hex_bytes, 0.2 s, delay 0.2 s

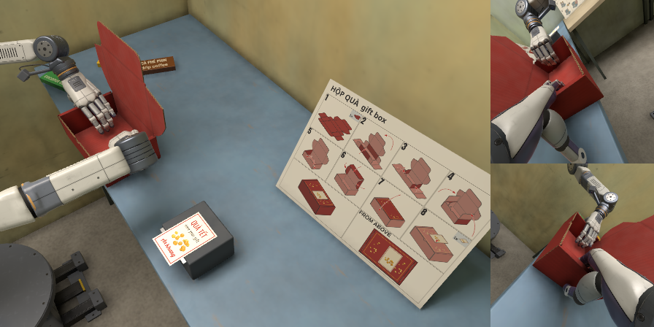R -300 770 665, 3 97 25, -63 -18 75, 13, tips 16 31 124, 20 58 123, 5 62 125, -12 62 121, -27 61 109. L -462 797 854, 7 100 -3, -69 7 72, 96, tips 15 37 107, 21 -130 107, 4 -130 108, -13 -131 105, -31 -126 82. Camera 1604, 0 76 65, 100 1 0

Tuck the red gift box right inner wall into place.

7F47FF7FA750663783E36800800800800800800800800800800800800800800800800800800800800800000800800800800800800800800800800800800800800800
